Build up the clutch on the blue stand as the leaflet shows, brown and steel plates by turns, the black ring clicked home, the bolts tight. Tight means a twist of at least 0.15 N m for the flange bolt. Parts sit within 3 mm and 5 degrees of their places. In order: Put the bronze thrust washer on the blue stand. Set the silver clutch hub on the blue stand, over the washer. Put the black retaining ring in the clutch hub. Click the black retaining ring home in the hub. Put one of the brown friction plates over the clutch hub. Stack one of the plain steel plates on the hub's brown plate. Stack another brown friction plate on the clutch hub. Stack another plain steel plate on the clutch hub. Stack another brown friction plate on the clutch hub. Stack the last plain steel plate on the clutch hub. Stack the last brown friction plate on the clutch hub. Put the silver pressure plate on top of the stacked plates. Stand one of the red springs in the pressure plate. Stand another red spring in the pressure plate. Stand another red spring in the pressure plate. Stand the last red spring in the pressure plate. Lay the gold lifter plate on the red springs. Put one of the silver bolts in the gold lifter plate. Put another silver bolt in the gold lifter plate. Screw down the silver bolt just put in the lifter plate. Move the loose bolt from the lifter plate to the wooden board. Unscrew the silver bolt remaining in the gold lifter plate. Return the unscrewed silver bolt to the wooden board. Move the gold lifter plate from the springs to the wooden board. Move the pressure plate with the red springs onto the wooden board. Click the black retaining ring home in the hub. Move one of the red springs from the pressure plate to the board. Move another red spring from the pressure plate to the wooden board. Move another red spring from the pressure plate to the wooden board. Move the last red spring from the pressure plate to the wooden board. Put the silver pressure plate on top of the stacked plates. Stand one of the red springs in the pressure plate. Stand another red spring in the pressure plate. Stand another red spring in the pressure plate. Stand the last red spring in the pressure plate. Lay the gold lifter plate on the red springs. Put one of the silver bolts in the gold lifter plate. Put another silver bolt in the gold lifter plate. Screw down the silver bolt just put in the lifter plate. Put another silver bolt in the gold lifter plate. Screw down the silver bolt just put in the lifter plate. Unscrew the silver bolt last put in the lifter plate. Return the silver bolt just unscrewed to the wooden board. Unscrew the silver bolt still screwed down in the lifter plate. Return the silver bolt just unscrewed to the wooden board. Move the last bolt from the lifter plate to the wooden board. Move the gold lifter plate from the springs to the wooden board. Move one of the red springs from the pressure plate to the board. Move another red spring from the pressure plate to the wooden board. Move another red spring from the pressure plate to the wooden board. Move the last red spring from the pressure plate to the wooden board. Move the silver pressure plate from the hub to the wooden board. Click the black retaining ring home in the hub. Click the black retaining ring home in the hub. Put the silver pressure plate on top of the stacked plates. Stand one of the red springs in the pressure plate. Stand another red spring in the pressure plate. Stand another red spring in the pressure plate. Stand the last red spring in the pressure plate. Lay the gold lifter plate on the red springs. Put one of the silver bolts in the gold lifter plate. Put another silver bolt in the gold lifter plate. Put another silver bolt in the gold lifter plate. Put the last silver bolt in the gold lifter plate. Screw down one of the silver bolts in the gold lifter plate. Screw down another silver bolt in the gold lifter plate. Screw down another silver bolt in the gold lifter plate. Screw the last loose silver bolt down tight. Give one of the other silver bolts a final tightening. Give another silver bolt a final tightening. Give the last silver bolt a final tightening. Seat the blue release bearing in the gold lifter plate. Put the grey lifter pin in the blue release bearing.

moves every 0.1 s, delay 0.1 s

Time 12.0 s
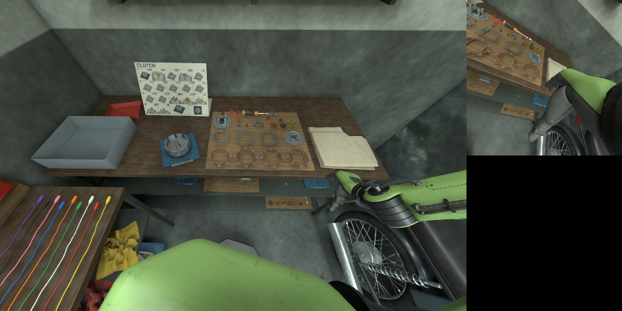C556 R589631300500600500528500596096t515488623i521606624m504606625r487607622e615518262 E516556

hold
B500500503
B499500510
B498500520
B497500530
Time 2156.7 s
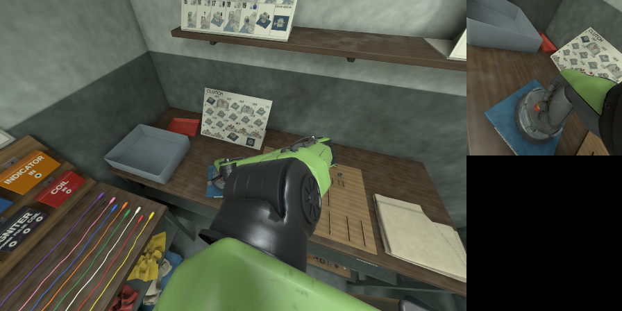C552 R488668348499600503468497595000t518536606i519556609m507544563r490542556e567596322 E434552

R500500500499509500500t500502499i500498499r500501500
Rt500499500i500501500r500499500
Rt500497500i500502500r500499500
Rt500495502i500504500
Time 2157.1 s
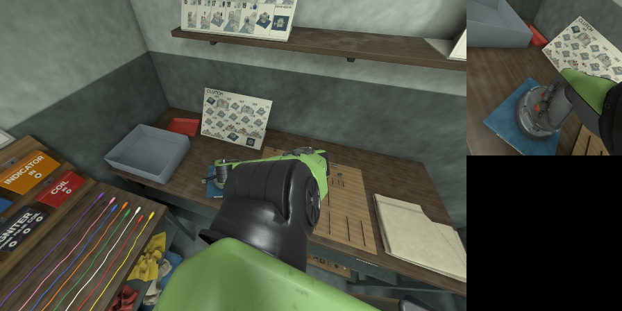C552 R488668348499600502482498598000t518536606i519556609m507544563r490543556e566602319 E434552

Rt500497500
Rt500499500i499504500m500500501r500500501
Rt500501499m500499505r500499505
Rm500498507r500498506
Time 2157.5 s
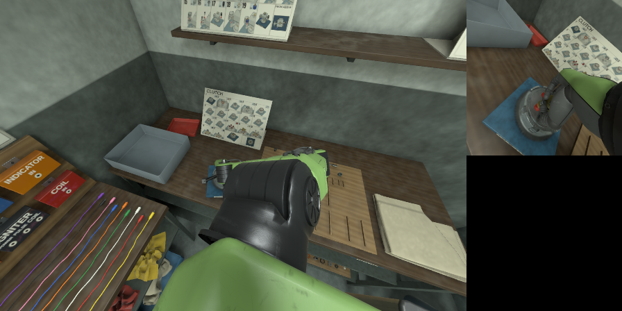C552 R488668348499600502482498598005t518532607i519560609m507544563r490542556e565602319 E434552

Ri500500499m500499507r500498506
Ri500500499m499500506r500499505
Rr500500504
hold
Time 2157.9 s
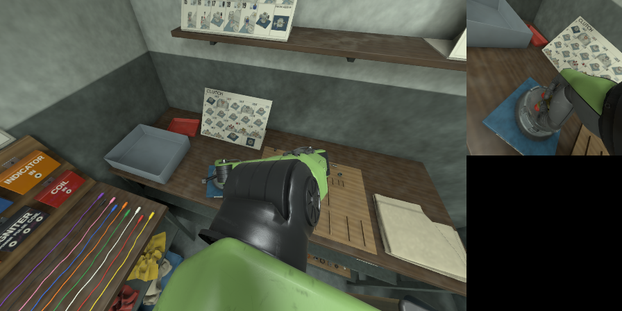C552 R488668348499600502482498598004t518533606i519561608m507543572r490540563e565602319 E434552

R500500500500499500500
R499500500500493500500
R499500500501487500500
R500500500501485500500
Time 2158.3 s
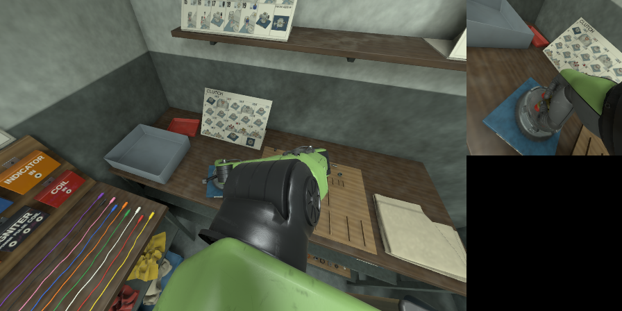C552 R488668348499600502478497598005t518533606i518562608m506543573r490540566e566600320 E434552

R500500500500485500500
R500500500500485500500
R500500500499484500500
R500500500499484500500
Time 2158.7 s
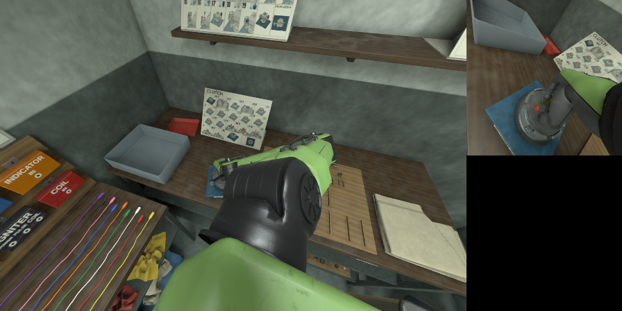C552 R488668348499600503456497590005t518533606i518562608m506543573r490540566e568591326 E434552

R499500500499485499500
R500499500499485499500
R500499499498484498500
R499500499499484497500
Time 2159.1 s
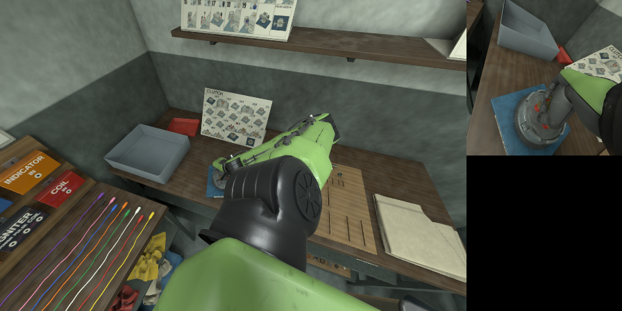C552 R488668349500600501437499577005t518533606i518562608m506543573r490540566e565579335 E434552

R499500500499485497500
R500499500499485497500
R500499500500485496500
R499499500501484495500
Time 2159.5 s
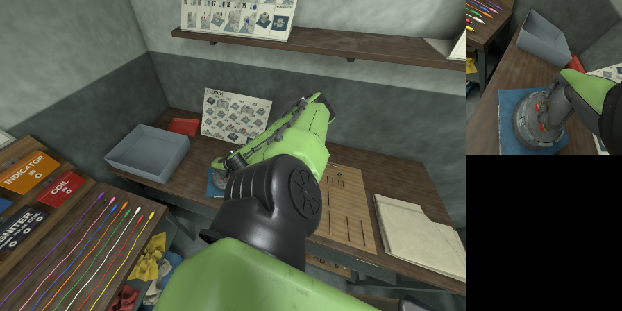C552 R488668348504600500420503560005t518533606i518562608m506543573r490540566e560569342 E434552

R499500500501484495500
R498500499502485496500
R499500499502486497500
R500500500501491498500
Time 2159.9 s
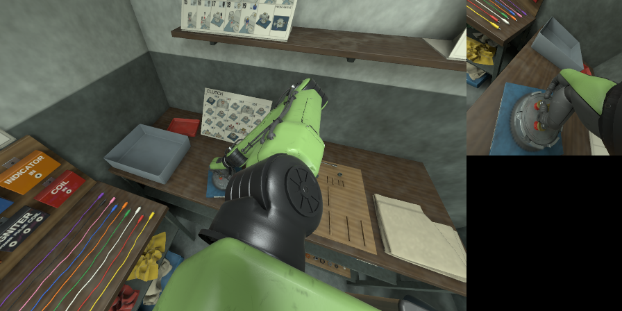C552 R487668348510599504409508540005t518533606i518562608m506543573r490540566e553563346 E434552

hold
hold
R500499499t500504500i500496500
Rt500505500i500495500
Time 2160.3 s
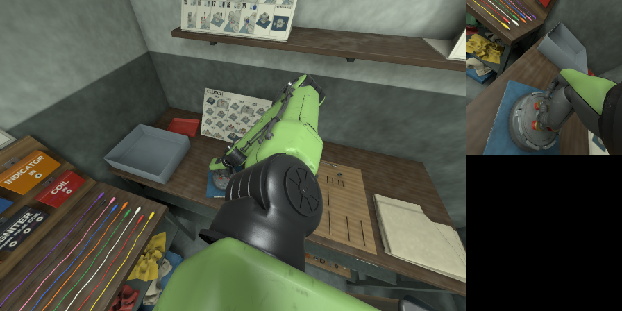C552 R487668349511599506406509533005t518533606i518562608m506543573r490540566e551561348 E434552

Ri500495500
Rt499500500i501495500m500501501
Rt500497500i501495500
Rt500498499i500498499
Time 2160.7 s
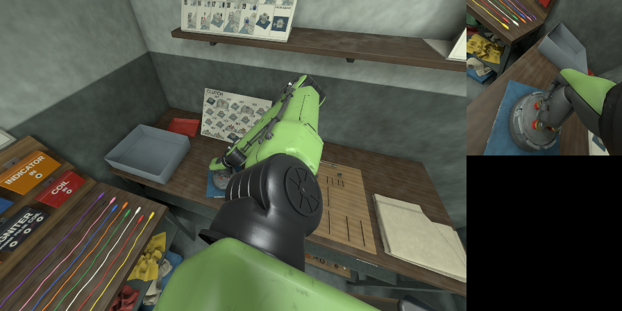C552 R487668348511599505406509533000t518536607i519557608m506543574r490540566e551561348 E434552

Rt500502498i500497497m500500498r500500498
Rt501506497i501495496m500500497r500500497
Rt501507497i501494496m500500497
Rt501507497i501493496m500500497r500500497
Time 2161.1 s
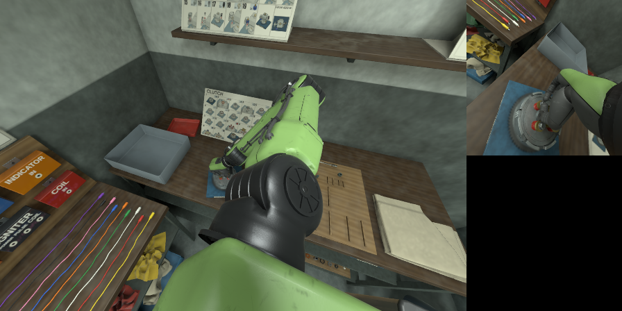C552 R487668348511599505406509533000t518536605i519556608m506544573r490540564e552561348 E434552

Rt500504499i501493496m500500497r500500497
Ri501493497m500500497
Rt500501500i501496499m500500497r500500497
Rt500502500i501495499m500500497
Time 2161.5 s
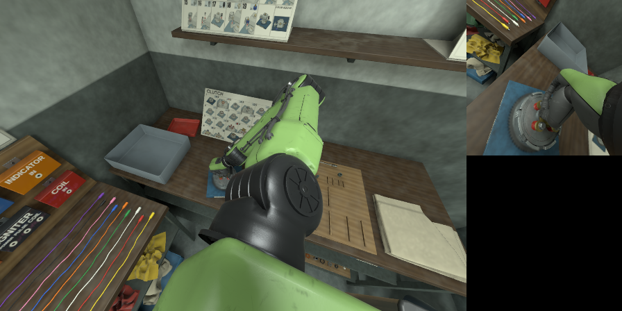C552 R487668348511599505406509533000t518541603i519552606m506544569r490540561e551561348 E434552

R500501500500501500500t499501503i500499502m500500506r500500506
R501501500499507501500
R502501501499513503500t499502502
R502502501499516504500t500499501i500499500
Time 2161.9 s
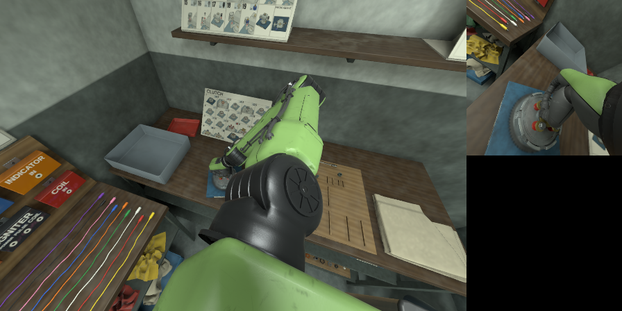C552 R487668348511599504407508537000t518541605i519552607m506543572r490540564e552562347 E434552

R502502502499516504500t500500499i500498499m500500499r500500499
R502502502499516504500m500500497r500500497
R502502501499517504500
R502502501500517504500m500500497r500500497
